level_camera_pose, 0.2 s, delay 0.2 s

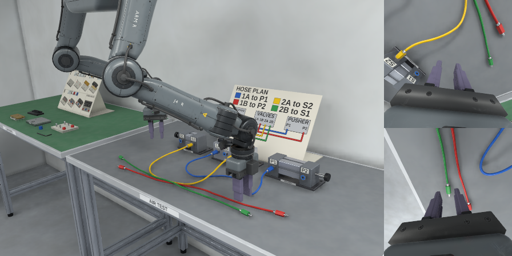R 126 524 975, 0 100 0, 71 0 70, 31. L -174 490 1463, -1 100 -1, -100 -1 2, 31. Base. Camera 591, -2 30 95, 100 5 0
R531631494500600500571500570031 L457622616499600499400499502031 B500500500

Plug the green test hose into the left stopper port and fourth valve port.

R532631494 L447623615499600500404500473031
